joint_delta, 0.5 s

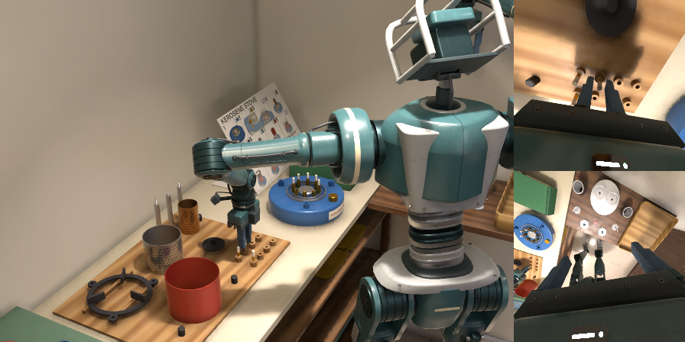R joints 136 27 -124 61 -51 102 -154, 524 -243 517, 0 0 -100, 0 -100 0, 110. L joints 66 91 -104 112 73 -55 81, 285 452 55, 0 1 -100, 81 -59 -1, 22. Torso joints 478. Base. Camera -1281 575 1101, 88 -9 -46, -12 -99 -3

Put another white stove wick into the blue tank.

L500500500500500500500485 B500500500
